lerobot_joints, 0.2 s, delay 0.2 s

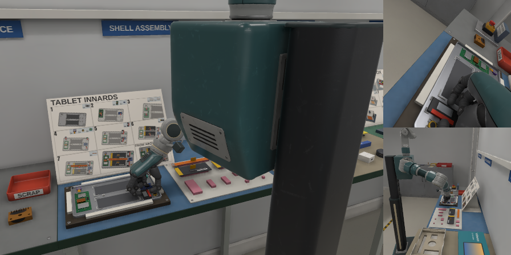R joints 74 37 -115 100 86 -23 -16, 427 9 10, -9 3 -99, 24 97 1, 14, tips 18 26 107, 18 66 108, 6 45 65, -10 41 57, -22 41 52. Torso joints 760. Base. Camera -290 382 530, 74 -57 -35, -61 -79 0
{"j1.pos": 74.4, "j2.pos": 36.6, "j3.pos": -115.2, "j4.pos": 100.2, "j5.pos": 86.2, "j6.pos": -23.0, "j7.pos": -15.6, "grip.pos": 15, "thumb_x.pos": 18.3, "thumb_y.pos": 26.5, "thumb_z.pos": 106.6, "index_x.pos": 17.7, "index_y.pos": 66.1, "index_z.pos": 107.9, "middle_x.pos": 6.4, "middle_y.pos": 44.8, "middle_z.pos": 64.5, "ring_x.pos": -9.9, "ring_y.pos": 41.5, "ring_z.pos": 57.5, "little_x.pos": -21.6, "little_y.pos": 40.9, "little_z.pos": 52.2, "t1.pos": 760.3, "forward.pos": 0.0, "left.pos": 0.0, "turn_left.pos": 0.0}

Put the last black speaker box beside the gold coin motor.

{"j1.pos": 75.0, "j2.pos": 37.0, "j3.pos": -115.1, "j4.pos": 100.9, "j5.pos": 86.0, "j6.pos": -23.5, "j7.pos": -15.1, "grip.pos": 19, "thumb_x.pos": 17.8, "thumb_y.pos": 24.0, "thumb_z.pos": 106.6, "index_x.pos": 17.8, "index_y.pos": 68.5, "index_z.pos": 107.9, "middle_x.pos": 6.4, "middle_y.pos": 44.9, "middle_z.pos": 64.5, "ring_x.pos": -10.0, "ring_y.pos": 41.6, "ring_z.pos": 57.2, "little_x.pos": -21.3, "little_y.pos": 40.9, "little_z.pos": 52.2, "t1.pos": 760.3, "forward.pos": 0.0, "left.pos": -0.1, "turn_left.pos": 0.0}
